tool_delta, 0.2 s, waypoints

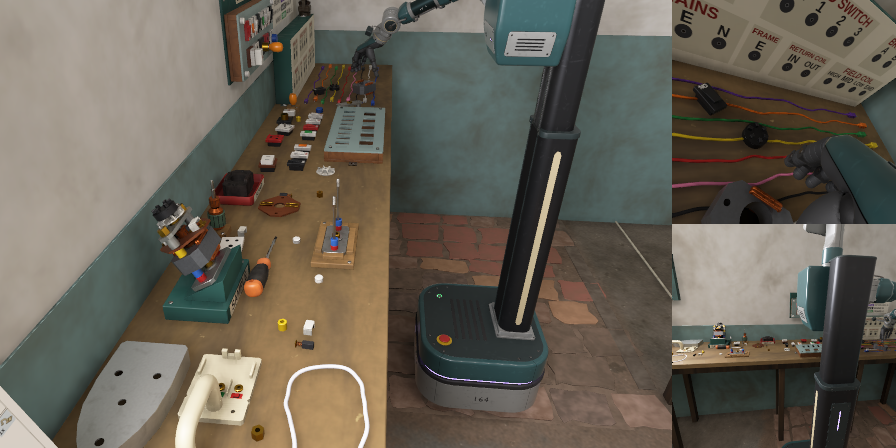R 111 491 1988, 0 100 0, -73 0 69, 96, tips 15 -12 123, 21 106 124, 4 100 126, -12 98 123, -28 95 107. Base. Camera 1375, 0 51 86, 100 0 0

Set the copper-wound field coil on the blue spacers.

R500500500t500500500i500499500m500506499r500509499l500509495 B500500500
